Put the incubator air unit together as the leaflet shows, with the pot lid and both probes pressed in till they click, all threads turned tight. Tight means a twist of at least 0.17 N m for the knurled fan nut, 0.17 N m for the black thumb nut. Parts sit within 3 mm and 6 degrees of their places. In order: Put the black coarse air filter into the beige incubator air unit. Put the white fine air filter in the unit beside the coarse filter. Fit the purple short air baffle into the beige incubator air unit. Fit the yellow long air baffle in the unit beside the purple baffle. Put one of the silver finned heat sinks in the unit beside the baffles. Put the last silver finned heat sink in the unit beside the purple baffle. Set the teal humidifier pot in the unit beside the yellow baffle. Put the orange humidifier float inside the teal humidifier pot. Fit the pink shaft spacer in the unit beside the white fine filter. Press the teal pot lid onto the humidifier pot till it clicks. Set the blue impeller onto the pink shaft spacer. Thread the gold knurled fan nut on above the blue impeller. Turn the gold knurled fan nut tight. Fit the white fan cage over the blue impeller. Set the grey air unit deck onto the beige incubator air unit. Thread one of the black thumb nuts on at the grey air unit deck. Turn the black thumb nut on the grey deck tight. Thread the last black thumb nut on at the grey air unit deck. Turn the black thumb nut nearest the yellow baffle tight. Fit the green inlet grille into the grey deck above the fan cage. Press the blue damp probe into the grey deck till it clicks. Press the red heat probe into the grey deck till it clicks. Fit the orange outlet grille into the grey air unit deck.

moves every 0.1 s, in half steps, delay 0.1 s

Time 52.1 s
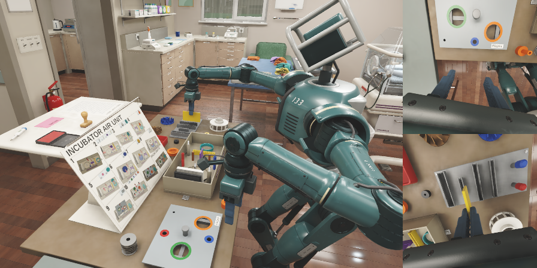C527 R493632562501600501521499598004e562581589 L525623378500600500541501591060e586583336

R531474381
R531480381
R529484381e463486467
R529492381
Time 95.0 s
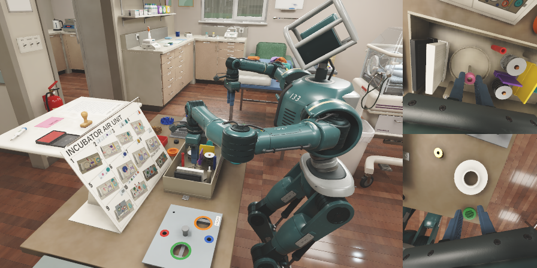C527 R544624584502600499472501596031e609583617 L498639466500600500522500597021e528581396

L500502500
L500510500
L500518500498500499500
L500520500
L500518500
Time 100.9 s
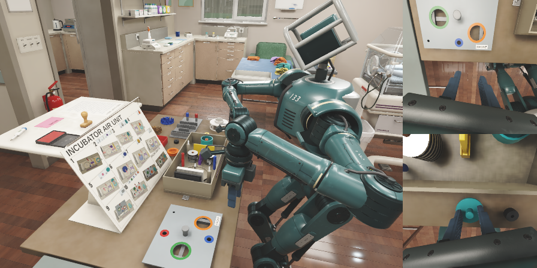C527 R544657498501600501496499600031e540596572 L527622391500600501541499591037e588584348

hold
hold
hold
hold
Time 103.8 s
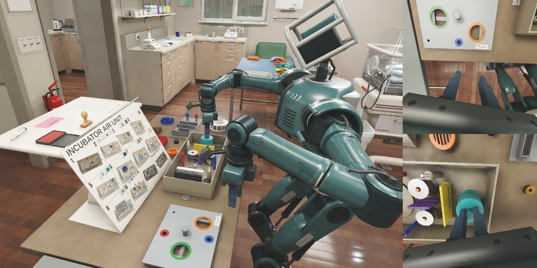C527 R511640518501600501496499600015e546587583 L527622391500600501541499591037e588583348

Re500508500
R500524500
R500516500
R500508500
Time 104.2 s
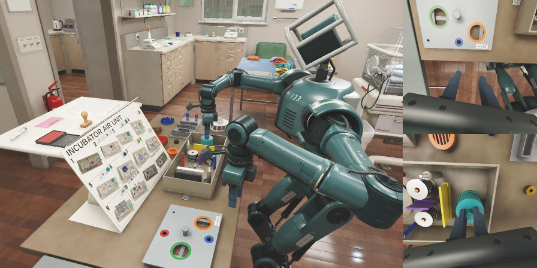C527 R511641518501600501496499600014e546586583 L527623391500600501541499591037e588584348

R500502500
hold
R500500500
hold
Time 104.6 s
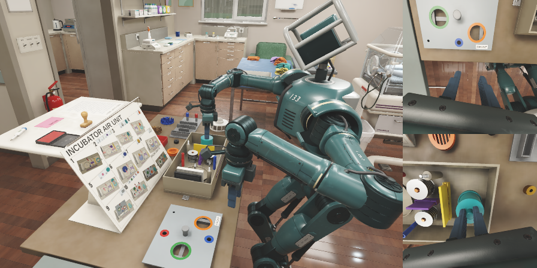C527 R511641518502600501496499600014e546586583 L527622391500600501541499591037e588584348

hold
R501500498500500500519
hold
hold
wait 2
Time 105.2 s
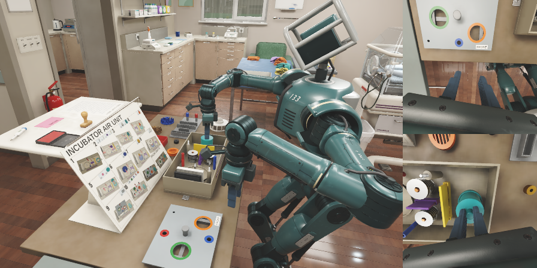C527 R511641518501600501496499600014e546586583 L527622391500600501541499591037e588584348

hold
hold
hold
R499490502
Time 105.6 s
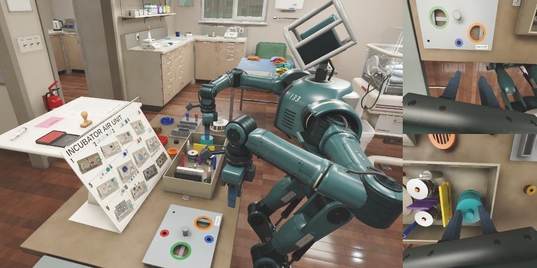C527 R511641518502600501496499600033e546586583 L527622391500600501541499591037e588584348

R499470502
R491452514500502503500
R475444536501504506500
R456454562501506508500
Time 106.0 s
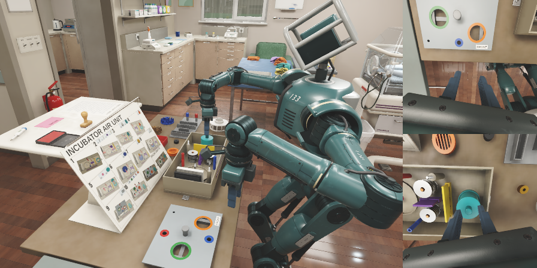C527 R509632521500600501497499600033e547582585 L527623391500600501541499591037e588584348

R440470585500508513500
R434490596500508513500
R430500600501508514500
R430508600501508514500
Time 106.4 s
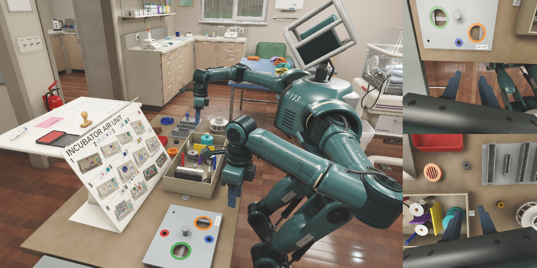C527 R496629540491600501503499600033e553582592 L527622391500600501541499591037e588584348

R431512599500508516500e522504523
R431516599500510516500e520504519
R431518602503510515500e511508512
R433522600503510515500e506514508
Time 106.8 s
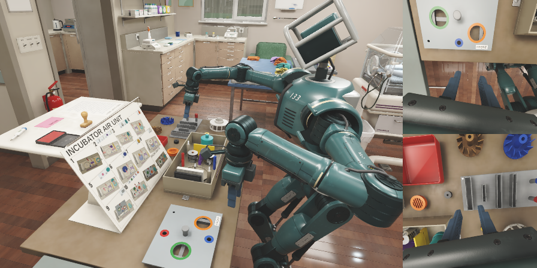C527 R481632561481598503510499600033e557583596 L527623391500600501541499591037e588583348

R432520597503508515500e502512501
R432524597503508515500e495510496
R431526596503508515500
R431528596503508515500
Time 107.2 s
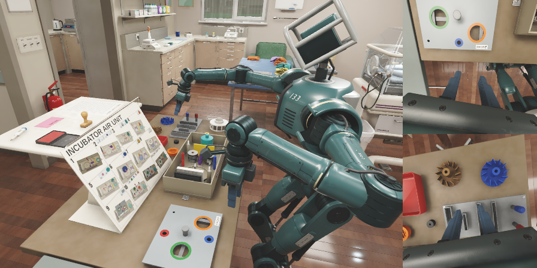C527 R467637582471596506515499599033e556586595 L527622391500600501541499591037e588583348

R431532596503510515500
R440532582503508513500
R452534564504506511500
R468526541
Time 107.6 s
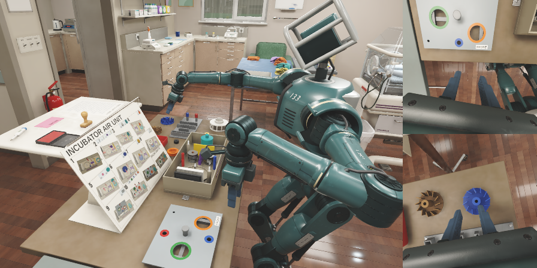C527 R455643600463593509521499598033e550590589 L527623391500600501541499591037e588583348

R486514517502502504500
hold
hold
hold
